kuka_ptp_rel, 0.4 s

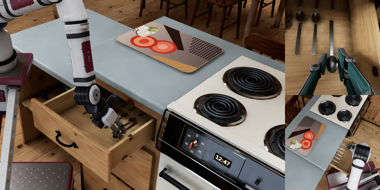R joints 118 56 -15 107 -95 -40 -160, 21 -488 55, 26 -44 -86, -71 -69 14, 24. Torso joints 415. Camera -1039 -451 977, 81 -9 -58, -7 -100 6

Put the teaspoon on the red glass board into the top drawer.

PTP_REL {A1 -0.44, A2 2.12, A3 0.95, A4 -1.21, A5 2.00, A6 0.95, A7 -1.06}
GRIP(20.6)
